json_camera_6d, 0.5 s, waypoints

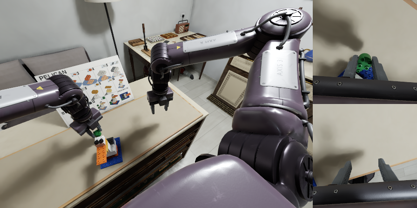R 16 29 589, 0 68 73, 95 -23 22, 59. L -293 136 557, -1 68 74, 53 -62 58, 30. Base. Camera 581, 0 -68 -73
{"right": {"position": [0.016, 0.029, 0.589], "rotation": [-0.319, -0.692, 0.647, 0.948, -0.233, 0.218], "gripper": 0.059}, "left": {"position": [-0.293, 0.136, 0.557], "rotation": [-0.848, -0.393, 0.356, 0.530, -0.622, 0.576], "gripper": 0.030}, "base": [0.000, 0.000, 0.000]}

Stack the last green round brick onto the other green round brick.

{"right": {"position": [0.016, 0.030, 0.589], "rotation": [-0.333, -0.692, 0.641, 0.943, -0.243, 0.227], "gripper": 0.059}, "left": {"position": [-0.268, 0.164, 0.543], "rotation": [-0.608, -0.578, 0.544, 0.794, -0.446, 0.414], "gripper": 0.001}, "base": [0.000, 0.000, 0.000]}
